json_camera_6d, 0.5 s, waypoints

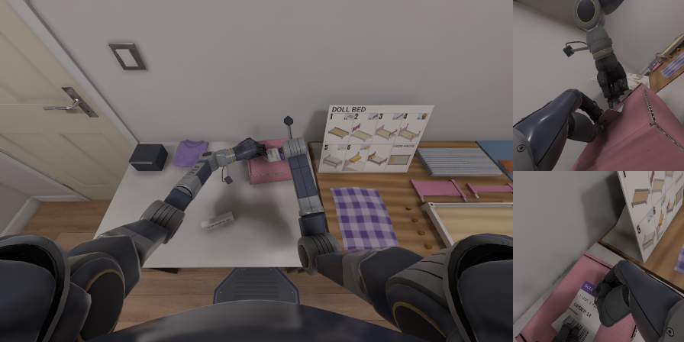R 114 -86 789, -48 6 87, 86 -14 48, 0, tips 21 44 80, 17 48 125, 6 44 74, -10 40 66, -22 39 60. L 30 -80 789, 69 0 72, -63 50 60, 0, tips 15 -41 124, 24 -52 125, 7 -51 125, -10 -43 56, -22 -42 51. Base. Head 0 56. Camera 1487, 0 -56 -83
{"right": {"position": [0.114, -0.086, 0.789], "rotation": [-0.151, -0.988, -0.013, 0.864, -0.138, 0.485], "gripper": 0.000, "thumb": [0.021, 0.044, 0.080], "index": [0.017, 0.048, 0.125], "middle": [0.006, 0.044, 0.074], "ring": [-0.010, 0.040, 0.066], "little": [-0.022, 0.039, 0.060]}, "left": {"position": [0.030, -0.080, 0.789], "rotation": [0.357, 0.868, -0.345, -0.627, 0.497, 0.600], "gripper": 0.000, "thumb": [0.015, -0.041, 0.124], "index": [0.024, -0.052, 0.125], "middle": [0.007, -0.051, 0.125], "ring": [-0.010, -0.043, 0.056], "little": [-0.022, -0.042, 0.051]}, "base": [0.000, 0.000, 0.000], "head": [0.000, 0.978]}

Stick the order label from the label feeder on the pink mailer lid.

{"right": {"position": [0.114, -0.076, 0.802], "rotation": [-0.151, -0.988, -0.013, 0.864, -0.138, 0.485], "gripper": 0.000, "thumb": [0.021, 0.044, 0.081], "index": [0.017, 0.048, 0.125], "middle": [0.006, 0.043, 0.075], "ring": [-0.010, 0.040, 0.066], "little": [-0.022, 0.039, 0.060]}, "left": {"position": [0.030, -0.080, 0.789], "rotation": [0.357, 0.868, -0.346, -0.628, 0.497, 0.599], "gripper": 0.000, "thumb": [0.015, -0.052, 0.120], "index": [0.022, -0.046, 0.123], "middle": [0.005, -0.045, 0.121], "ring": [-0.010, -0.043, 0.056], "little": [-0.021, -0.042, 0.051]}, "base": [0.000, 0.000, 0.000], "head": [0.000, 0.978]}
